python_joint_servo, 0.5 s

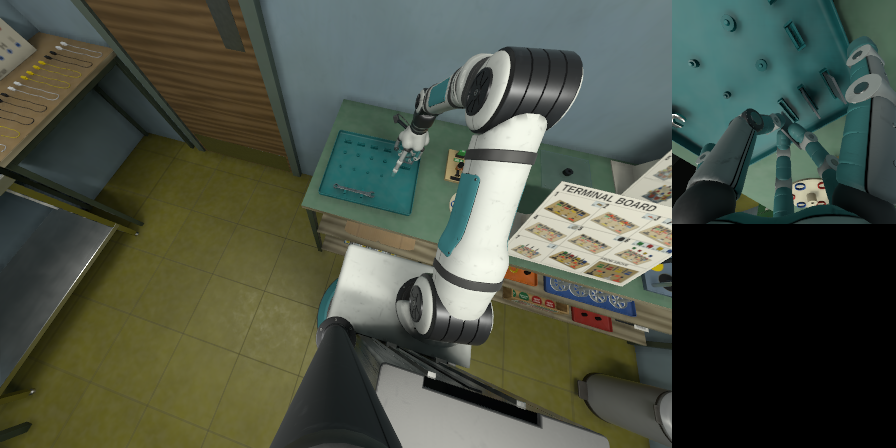R joints -10 43 94 0 43 99, 628 98 77, 0 0 -100, 1 -100 0, 9, tips 0 -12 146, 99 -32 140, 8 10 146, -8 9 147, -98 -32 141. Torso joints 698. Base. Camera -4 203 818, 35 10 -93, 28 -96 0
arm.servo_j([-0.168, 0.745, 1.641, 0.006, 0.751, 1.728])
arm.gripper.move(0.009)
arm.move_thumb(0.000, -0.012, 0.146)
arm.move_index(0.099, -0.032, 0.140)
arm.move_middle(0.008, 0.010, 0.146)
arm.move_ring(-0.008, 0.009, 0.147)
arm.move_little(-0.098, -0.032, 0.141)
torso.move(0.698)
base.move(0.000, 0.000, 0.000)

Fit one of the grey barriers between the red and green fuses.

arm.servo_j([-0.134, 0.727, 1.631, -0.005, 0.773, 1.579])
arm.gripper.move(0.000)
arm.move_thumb(0.000, -0.010, 0.145)
arm.move_index(0.098, -0.032, 0.141)
arm.move_middle(0.005, 0.008, 0.144)
arm.move_ring(-0.004, 0.007, 0.145)
arm.move_little(-0.097, -0.032, 0.141)
